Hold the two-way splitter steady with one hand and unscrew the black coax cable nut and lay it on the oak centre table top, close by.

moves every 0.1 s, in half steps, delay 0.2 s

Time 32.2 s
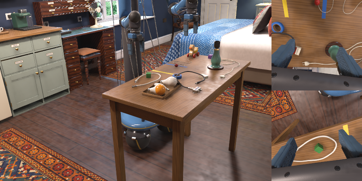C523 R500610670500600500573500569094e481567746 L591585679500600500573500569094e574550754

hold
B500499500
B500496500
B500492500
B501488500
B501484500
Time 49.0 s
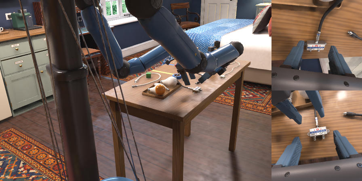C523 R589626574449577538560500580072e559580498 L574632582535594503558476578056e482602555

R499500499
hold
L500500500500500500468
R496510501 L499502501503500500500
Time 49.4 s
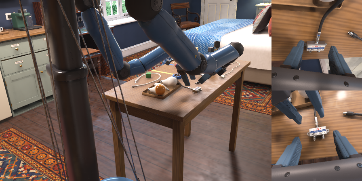C523 R589627574449577539560500580072e559580498 L574632582535594503558476578056e482602555

R492526506 L496506501504500499500
R487538510501500501500 L497510500506500500500
R483542514 L500512503507500498500
R480542515 L503514506508500497500
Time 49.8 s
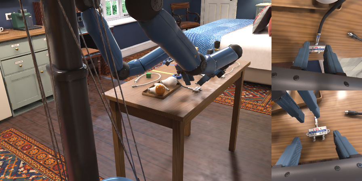C523 R588631575448577539560500580072e559580498 L574633582535593505558474577026e481603555

R480540515500502500500 L504514504510500498500
R482532513 L506510503508498500500
R485522510 L504510501507498498500
R492512506 L503506503504500499500
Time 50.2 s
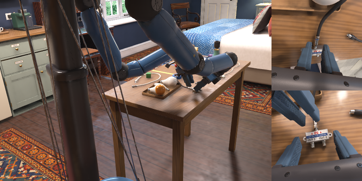C523 R584640578448576539561500580072e558580500 L574636583536593511558468575024e480603554

hold
R500500500
R500500500500500500460
R500500500500500500460
R500500500500500500460
hold
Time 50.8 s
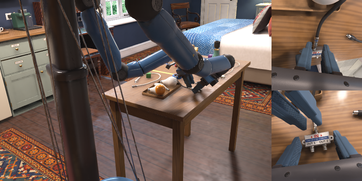C523 R582642579448576539561500580072e557580501 L575638583537592514557466575024e479603553

R500500500500500500460
R500500500500500500460
R500498500500500500490
R500494500500500500490
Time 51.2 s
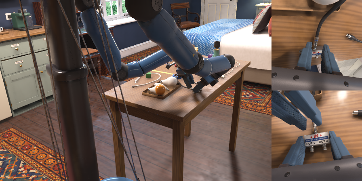C523 R582642579448576539561500580054e557580501 L575638583537592514557466575024e479603553

R500488500500500500490
R499486499
R499488499499500499500
R500492500
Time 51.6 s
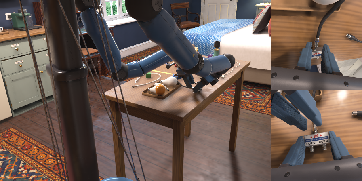C523 R582641579448576539561500579054e557580501 L575638583537592514557466575024e479603553

hold
hold
hold
hold
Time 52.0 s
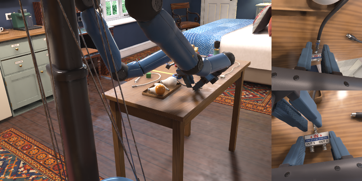C523 R582640579449577539561501580054e556581501 L575638583537592514557466575024e479603553

L501504501507500496496
L504510501513500490500
L504512501514500488500
L504512501517500488500
L504512501515500490500
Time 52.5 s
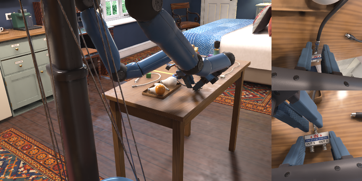C523 R582640579449577539561501579054e556581501 L576639584540590518556461573024e477604552

L504510501513500490500
L503506500
L500502500503500497500
hold
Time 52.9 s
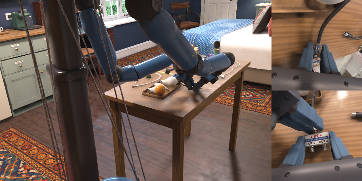C523 R582640579449577539561500579054e556581501 L577641584547584528552448568020e472606550

L500498500500500500480
hold
hold
hold
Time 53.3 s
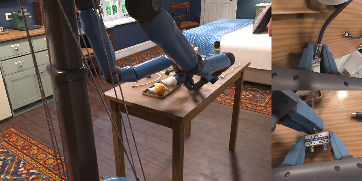C523 R582640579449577539561500579054e556581501 L577642584548583529552447567020e472606549

hold
hold
L499500499499500501500
L499500499487500510500
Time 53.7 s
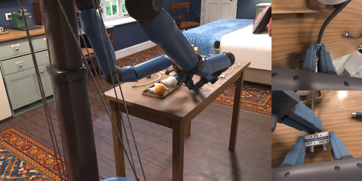C523 R582640579449577539561501580054e556581501 L577642584548583529552447567011e472606549

L499500499473500519500
L499500499469500523500
L497502500469500523500
L496500499469500523500
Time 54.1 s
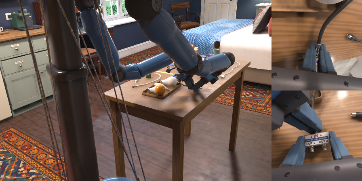C523 R582640579449577539561501579054e556581501 L577642584539590517556461573011e477604552

L496500499468500525500
L496500499469500523500
L497500500469500523500
L496500499469500523500
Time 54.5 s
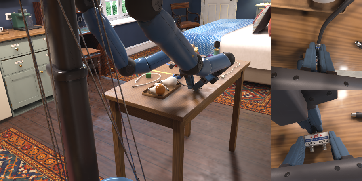C523 R582640579449577539561500579054e556581501 L576642584522597494561491579011e488599558

L496498499469500523500
L496500499469500523500
L497500500469500523500
L497500500471500525500
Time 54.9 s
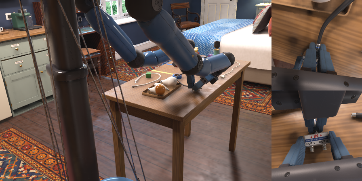C523 R582640579449577539561500579054e556581501 L576642583504596471559521578011e499591566

L497498500474500522514
L497498500485500513507
hold
L497500500
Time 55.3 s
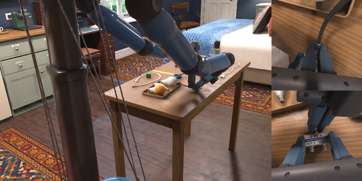C523 R582640579448576539561500579054e556581501 L576642583489587451554546570011e511578575

L500500500503500497500
L501502501514500488500
L503502500525500480500
L501502499529500478500
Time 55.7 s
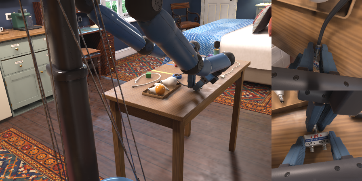C523 R582640579449577539561500579054e556581501 L576641584490587453554545571018e512577576

L500500500531500477500
L500498500531500477500
L503500500531500477500
L503502500531500477500
